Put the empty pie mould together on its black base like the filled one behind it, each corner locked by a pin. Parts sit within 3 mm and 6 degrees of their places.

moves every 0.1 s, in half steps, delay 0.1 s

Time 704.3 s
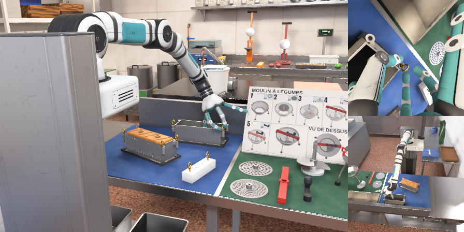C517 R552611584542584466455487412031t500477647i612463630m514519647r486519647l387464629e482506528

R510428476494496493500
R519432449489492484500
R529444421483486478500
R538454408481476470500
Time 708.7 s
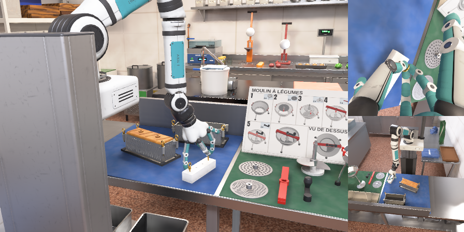C517 R529617529546586521559488420000t500494646i600467640m505507647r494507646l402468640e490460505

R481414537490468507500i500500499l507502504
R480418562488456508500
R480432583490450507500i499501501m484477479l504501502
R484448594492448509500i494502503
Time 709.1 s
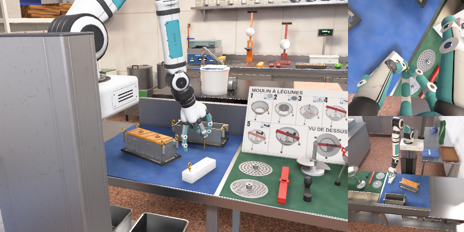C517 R525600539537590524578485439000t500494646i598468640m505507647r494507646l409471644e480447499

R482470597492448509500
R482488597492448509500i498501501
R478500602493444510500i497501501
R475502609493440510500
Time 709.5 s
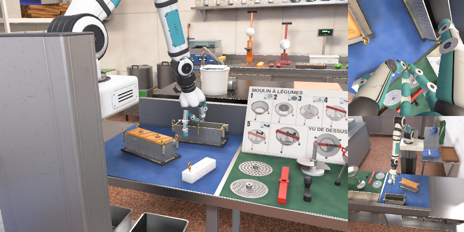C517 R520596560521593529596487474000t500494646i593470643m505507647r494507646l410471645e479449503

R474500612496438509500
R475498607499438511500
R474496605503438510500
R476494605507438508500
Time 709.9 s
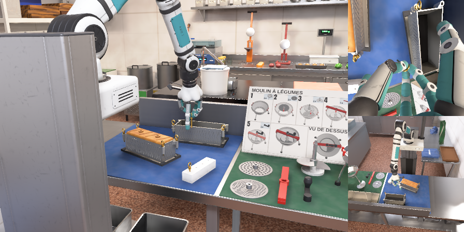C517 R514596583500595531598494519000t500494646i590471645m505507647r494507646l410471645e479458512

R476492605510438507500
R478488604514440506500
R481488601518440505500
R483488599520440505500
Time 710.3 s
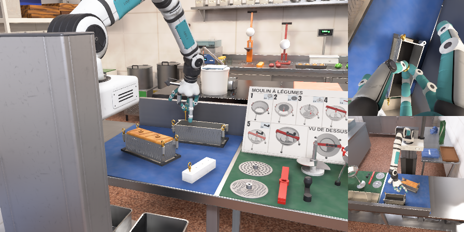C517 R509595606481593533580495560000t500494646i590471645m505507647r494507646l410471645e481472520

R481504587520444505500
R481522570520450503500
R486530544515464502500
R490526522509480504500
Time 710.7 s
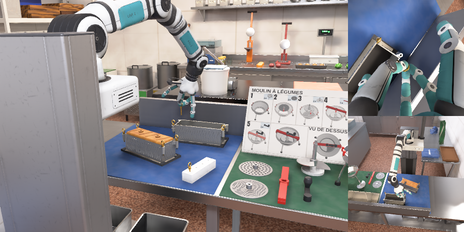C517 R504597623466588534551487585000t500494646i590471645m505507647r494507646l410471645e483491526

R495516506505492503500
hold
R501498498502500499500
hold
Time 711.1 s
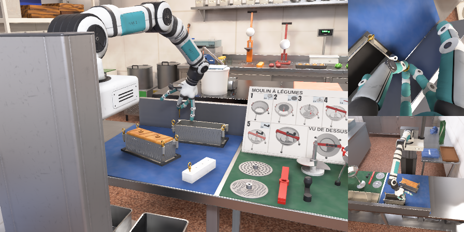C517 R503600625462586534546486588000t500494646i590471645m505507647r494507646l410471645e483495527

R499498498
R499504498496500501500
R499510498494498502500
R500514500494498502500
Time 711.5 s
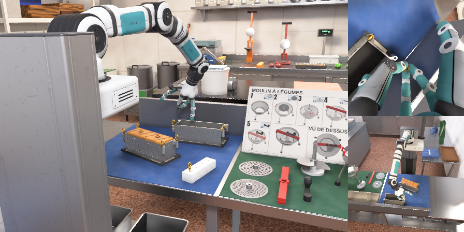C517 R503601625462587532546487588000t500494646i590471645m505507647r494507646l410471645e483498527

R499518498496498501500t500529476i499500501m484478480r516478479
R499522498
R499528496
R499530496
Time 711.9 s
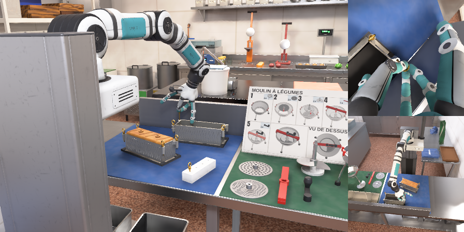C517 R503605625461587530544489589000t500494646i590471645m505507647r494507646l410471645e483504528

R499530498
R499528498
R499520496
R501510496
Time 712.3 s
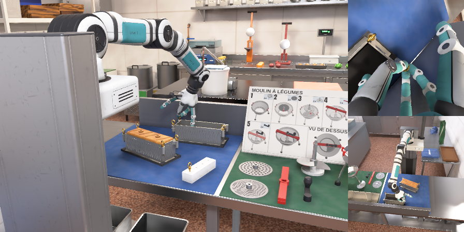C517 R503612625461587530544490589000t500494646i589471645m505507647r494507646l410471645e483510528

hold
hold
hold
Rt500519487m490486489r511486488
Rt500503498m498497498r502497498
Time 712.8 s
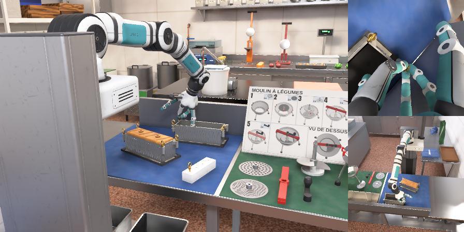C517 R503613625461587530544489589000t500494646i589471645m505507647r494507646l410471645e483511528

Rt500499500m500501500r500501500
hold
Rt500500499m500500499r500500499
Rt500500499m500500499r500500499
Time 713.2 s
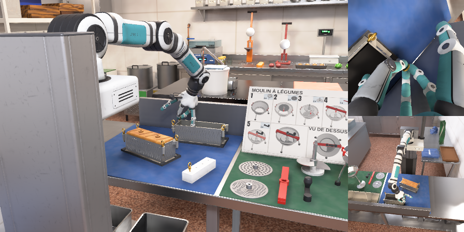C517 R503613625461587530545489589005t500491646i589471645m507509648r493509647l410471645e483510528

Rt500497499m502502499r498502499
Rt500491500i511497494m504505500r496505500l489497494
Rt500487500i516495490m505508499r494508500l487496492
Rt500489501i516495489m506508500r494508501l487496492
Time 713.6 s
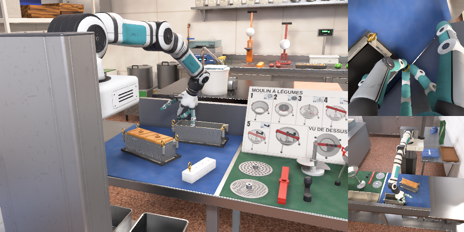C517 R503613625461587530544489589014t500485646i595469643m509512647r491512646l405469642e483511528

Ri512496491m504506500r496505501l488496491
Ri509497493l490497493
Ri506498495r500501500l492497493
hold
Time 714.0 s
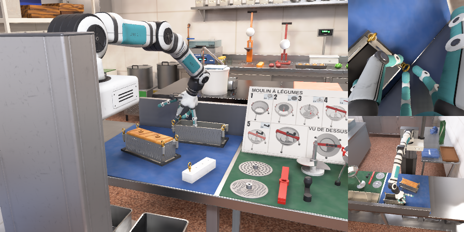C517 R503613625461587530544489589030t500477647i610464631m514519647r486518647l390465632e483510528

Ri502499498
R499496496
R499490498
R503480497499500498500l499500500
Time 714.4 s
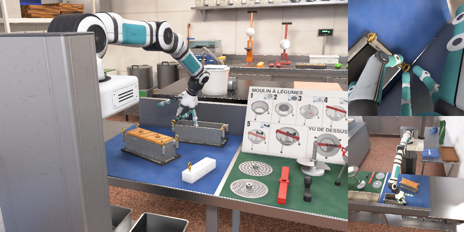C517 R503613625461587530545489589030t500477647i613463629m514519647r486519647l388463629e483510528

R512464490500498492500
R524446474499492482500
R534442453497488474500
R539456426494484471500
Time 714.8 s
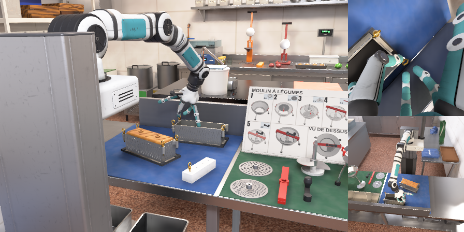C517 R507605622468591528540486591030t500477647i613463629m514519647r486519647l387463629e483494526

R539476405492482471500
R535496396488480472500
R532506393488480472500
R529510392488478474500
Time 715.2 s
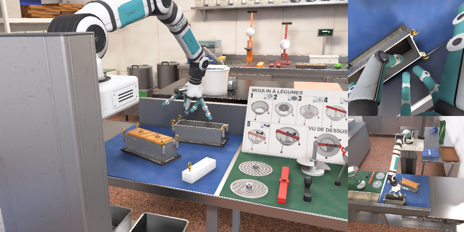C517 R515601602484597519525485596030t500477647i613463629m514519647r486519647l387463629e483476521

R529506392490474474500
R529504392490472474500
R529500392492470473500
R529500390495466474500
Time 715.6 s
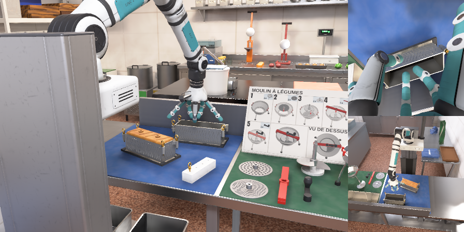C517 R522603580500599512503488599030t500477647i613463629m514519647r486519647l387463629e483464514

R524498389495460474500
R519494386497456474500
R511492387500452477500
R503490387502448479500
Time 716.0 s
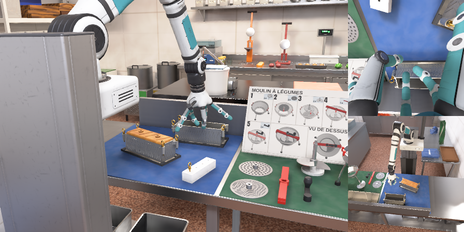C517 R527602556515598513472492596030t500477647i613463629m514519647r486519647l387463629e484453504

R497490390505448480500
R493490404506454484500
R494490414504460484500
R493488412506462484500
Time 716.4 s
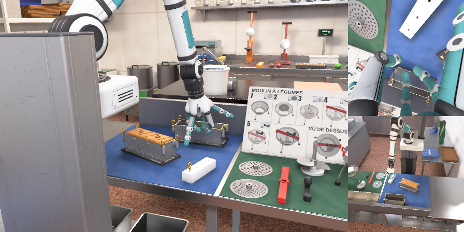C517 R526600535522595523438495579031t500477647i613463629m514519647r486519647l387463629e485446493

R488490399509460481500
R474506397513458486500
R459534408515460494500
R449556431517464501500
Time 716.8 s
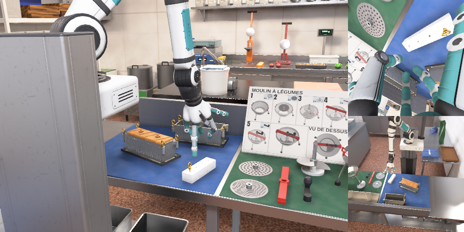C517 R522600516523590537417498556031t500477647i613463629m514519647r486519647l387464629e494445481

R447564453520470505500
R455556467518478505500
R471538477512490505500
R483520486
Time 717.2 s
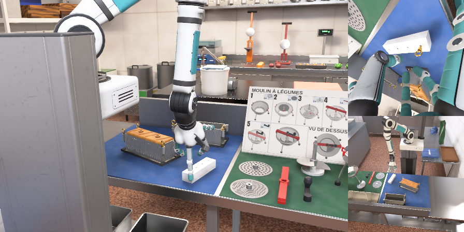C517 R512613507512584552408490538031t500477647i613463629m514519647r486519647l387464629e509459474

R492508494501500502500
hold
R499498498500500500500
R499498498
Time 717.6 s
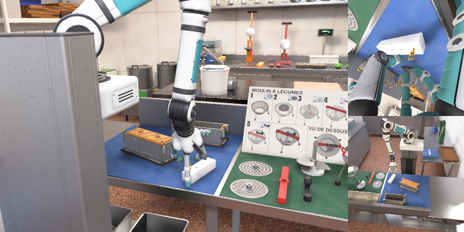C517 R511614506511584553408488538031t500477647i613463629m514519647r486519647l387464629e510460474

hold
R499508498t500504500m498497500r502497500
R499524498t500505500m497496500r503496500
R499532498t500505500m497496500r503496500
R499530498t500505500m497496500r503495500
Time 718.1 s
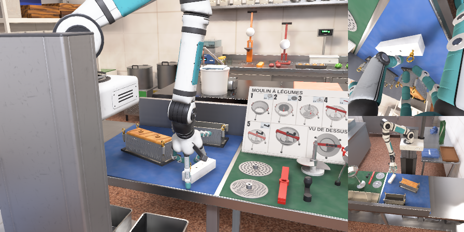C517 R511618505511584553408488538024t500481647i613463629m512516647r488516647l387463629e513465475

R499520498t500505500m497496500r503495500
R498510499t500505500m496495500r503495500
Rt500505500m496495500r504495500
Rt500505500m496495500r504495500
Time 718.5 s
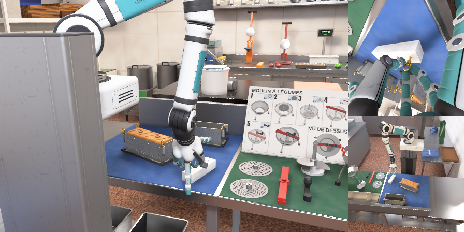C517 R511622505511584553408488538012t500487647i613463629m509512647r492511647l387464629e514468475

Rt500505500m496495499r504495499
Rt500505500m495494501r505493501
Rt500502499m495494501
Rt500512491i497501503m492490491r509489490l502500502
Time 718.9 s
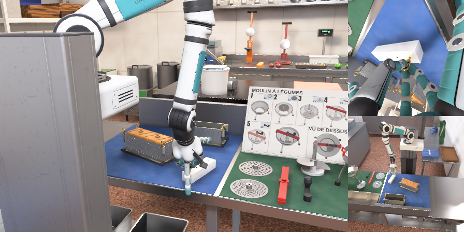C517 R511622505511584553408488538004t500491648i613463629m507508650r493508651l387464629e514468475

Rt500523482i494502505m486481480r515481480l505501504
Rt500530475i494502505m482477473r519477473l506502505
R499498498t500527478i494502505m483477476r518477476l506502505
Ri494502505l506502505
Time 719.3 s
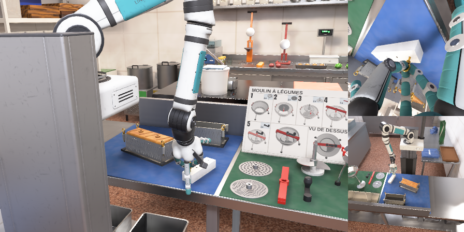C517 R511622505511584553408488538000t500494645i607465634m506507647r495506647l392465634e514468475

Rt500526480i494502505m483476478l506502505
Ri494502504l506502504
Ri494502504l506502504
R498498499i495502503l505502504
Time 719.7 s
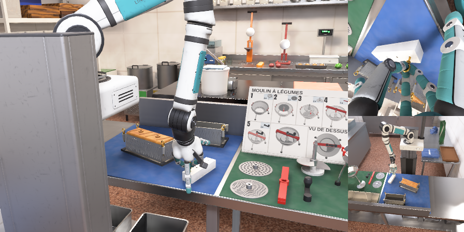C517 R511622505511584553408488538000t500494645i600467640m506507647r495507648l400467639e514468475

Ri495502503l506502504
Ri495502503l503501502
Ri496501502l500500499
Ri497501502l499500499
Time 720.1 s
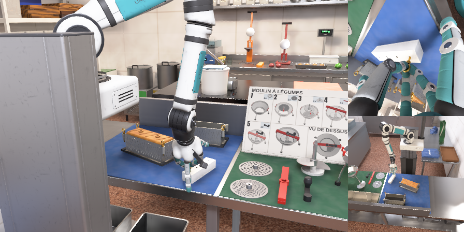C517 R511622505511584553408488538000t500494645i594470643m506507647r495507648l405469643e514468475

R498496499i498501501l501500500
R498484499500502500500i498501501l504501502
R498470499
R499446498497504503500i499500500l504501502
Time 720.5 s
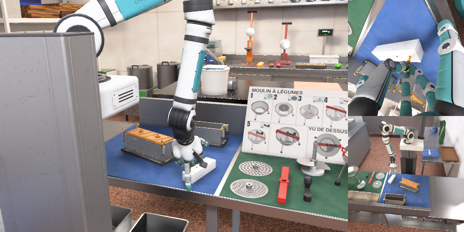C517 R510620505511584553408488538000t500494645i591471645m506507647r495507648l406469643e513465475

R502426499493508504500
R513410511488512503500i499500500l503501501
R524406524487516499500
R534410544489516497500
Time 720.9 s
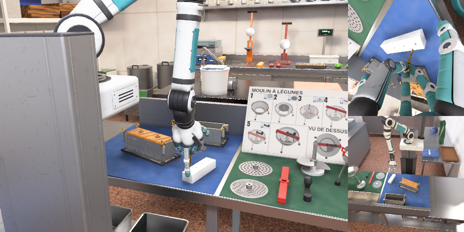C517 R513604507513587547412489545000t500494645i590471645m506507647r495507648l410471645e496445475

R536424560489516497500
R535454579487518499500
R532480595488520501500
R534498603486522502500
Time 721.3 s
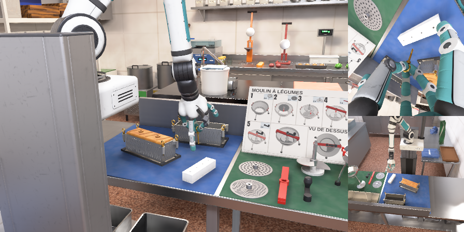C517 R520591520520591537418495557000t500494645i590471645m506507647r495507648l411471645e482437482

R538504602488526501500
R541504599489532499500
R544500595493536498500
R546496595496538495500
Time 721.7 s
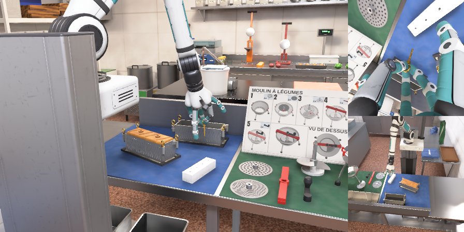C517 R529592542525594523432500574000t500494645i590471645m506507647r495507648l411471645e481443495

R548494594498538492500
R550492594500540492500
R548490594502542491500
R548488594505542490500
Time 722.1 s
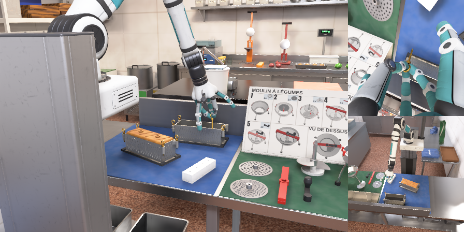C517 R539591562535593513457504590000t500494645i590471645m506507647r495507648l411471645e480453506

R546488595509544489500
R546488593511544488500
R544488594513544488500
R541498592516544489500
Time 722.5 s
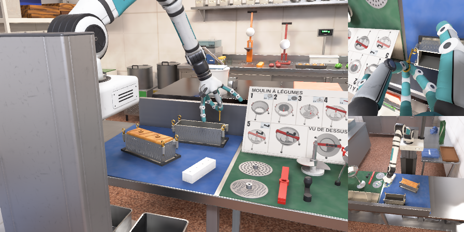C517 R549589582545589505488500599000t500494645i590471645m506507647r495507648l411471645e481466517

R538510587516544489500
R533532572514542490500
R526550555512538492500
R516548533510526493500t500526479i499500500m482476478r517476478
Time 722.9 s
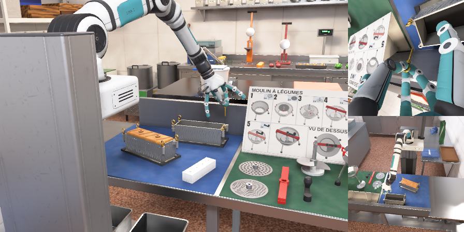C517 R557593600551586498520490597000t500494645i590471645m506507647r495507648l411471645e482489526

R506532515507512496500
R501514504503504497500
hold
hold
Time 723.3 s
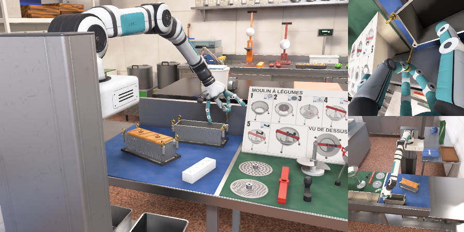C517 R559600603553585496529486595000t500494644i589471645m506508647r495507648l411471645e482497527

hold
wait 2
R503498497
hold
hold
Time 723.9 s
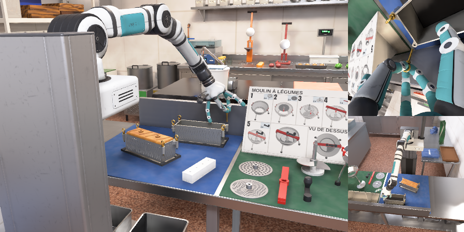C517 R559600603553584496529486595000t500494644i589471645m506508647r495507648l411471645e482497527

hold
R499502496504500501500
R501506496507498502500
R502510493509498504500
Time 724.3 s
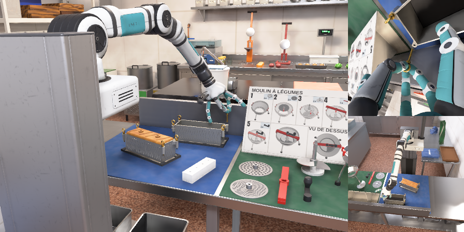C517 R559601603553585499528484595000t500494644i589471645m506508647r495507648l411471645e483496527

R501514496509498504500
R501518496506498500500
R501520496
R499522496
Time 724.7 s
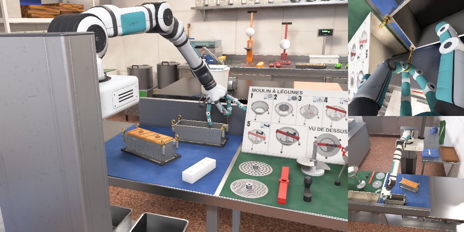C517 R559605603552585503527480594000t500494644i589471645m506508647r495507648l411471645e484496526

R499526498
R499528498
R499526498
R499522496
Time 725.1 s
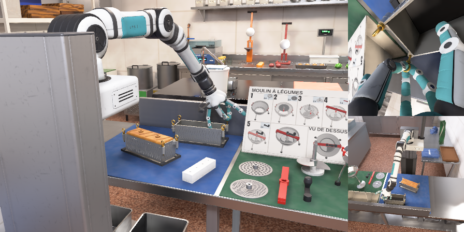C517 R559611603552585503527480594000t500494644i589471645m506508647r495507648l411471645e484501527

R499514496
R499506496
hold
hold
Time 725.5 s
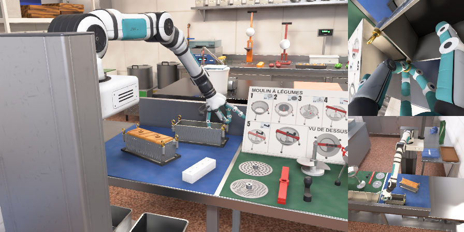C517 R559613603552585503527480594000t500494644i589471645m506508647r495507648l411471645e484503527

R499498498
Rt500520485m485481484r513481485
R499500498497500490500t500507496m495493496r505493496
R498500499493500481500t500499500m501500500r500500499
R496498499493500483500r500500499
R498498499495500489500t500499499m500500499r500500499
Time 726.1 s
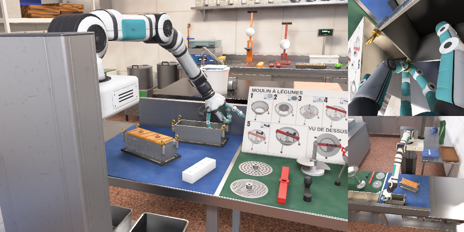C517 R559613603559581500526481595004t500492645i589471645m506509648r493509649l411471645e482505528

R501498498498500494500t500500499m500500499r500500499
Rt500498499i502500499m501502499r499502499l498500499
Rt500492500i509497495m503505499r497505499l491497495
R499498496t500486501i516495491m505507499r495507499l484495491
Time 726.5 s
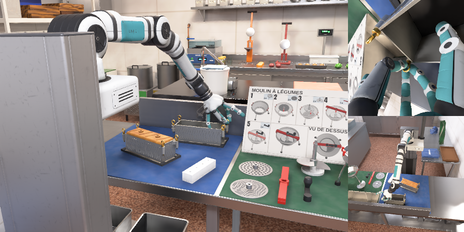C517 R559613603561579499525481595007t500490644i590471644m508510647r492510647l410471644e481506529

Rt500486502m506508500r494509500l484495490
Ri513496491m505507500r495508500l487496490
Ri509497493l490497492
Ri507498494r498502500
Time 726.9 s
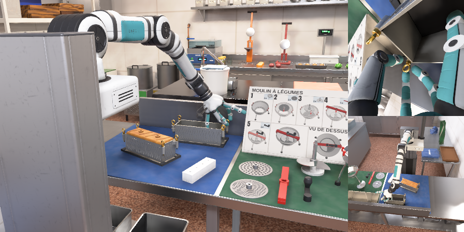C517 R559613603562579500525481595031t500475646i607465634m513519647r486519647l392465633e481506529

Rm501501500
Ri502499498
hold
R499494498
